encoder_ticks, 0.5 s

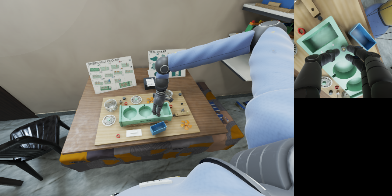R joints 98 50 -115 125 -71 -3 28, 577 -258 929, -6 3 -100, -70 71 6, 18, tips 0 -21 177, 15 20 178, -15 18 178. Torso joints 783. Base. Head -18 47. Camera 133 -31 1598, 65 -20 -73, -30 -95 0
3167,2615,736,3468,1239,2017,2366,18,0,-21,177,15,20,178,-15,18,178,783,0,0,2048,1848,2579

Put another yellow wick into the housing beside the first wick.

3177,2629,741,3474,1230,2027,2360,19,0,-22,177,15,19,178,-15,20,178,783,0,0,2048,1848,2579
